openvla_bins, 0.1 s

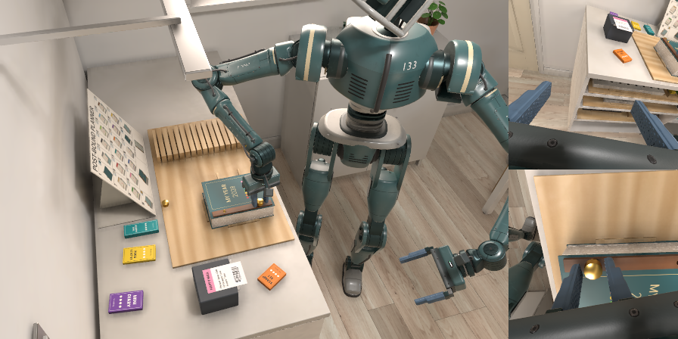R 19 102 1447, -2 70 71, -89 31 -34, 31. L 422 296 1185, -89 36 27, -12 -76 64, 110. Base. Camera 1199, 2 -70 -72

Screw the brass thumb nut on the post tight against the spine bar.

128 128 128 128 128 128 73 128 128 128 128 128 128 255 128 128 128
